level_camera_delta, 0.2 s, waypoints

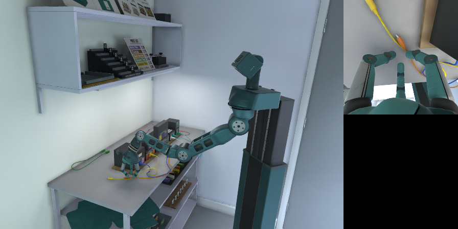R -214 788 1308, -1 100 6, 84 -2 54, 27, tips 0 -22 153, 19 11 153, -19 11 153. Base. Camera 1671, 1 30 95, 100 -4 0

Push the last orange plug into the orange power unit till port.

R484507507496498499500i500501500m500500500 B500500500
